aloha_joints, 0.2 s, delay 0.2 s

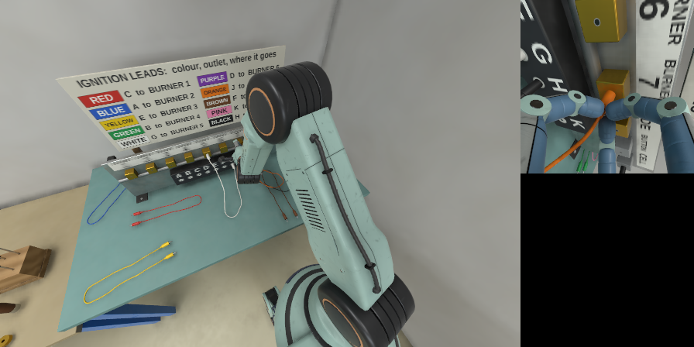R joints -11 36 121 26 -52 25, 623 34 990, 91 -18 -38, 20 -61 77, 6, tips 0 -12 132, 6 4 131, -12 7 132. Torso joints 301. Base. Camera 40 181 1547, 57 -24 -78, -38 -92 0
[-0.187, 0.626, 2.105, 0.460, -0.910, 0.432, 0.04, 0.000, -0.012, 0.132, 0.006, 0.004, 0.131, -0.012, 0.007, 0.132, 0.301, 0.000, 0.000, 0.000]

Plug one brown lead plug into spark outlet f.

[-0.206, 0.558, 2.189, 0.470, -0.926, 0.426, 0.18, 0.000, -0.021, 0.132, 0.016, 0.010, 0.132, -0.019, 0.010, 0.132, 0.301, 0.000, 0.000, 0.000]
